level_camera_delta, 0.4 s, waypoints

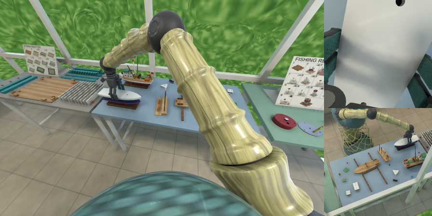R -333 509 662, 0 100 0, 21 0 98, 97. Base. Camera 1409, 0 71 71, 100 0 0

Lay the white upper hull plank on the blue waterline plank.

R501506499500500500490 B500500500
